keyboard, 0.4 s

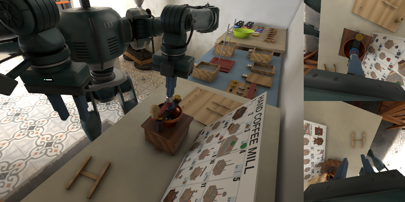R -181 239 257, -1 100 0, -100 -1 9, 40. L 56 282 407, 0 100 0, 85 0 -52, 0. Base. Camera 512, -1 62 79, 100 2 0

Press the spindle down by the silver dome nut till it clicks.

L> r6
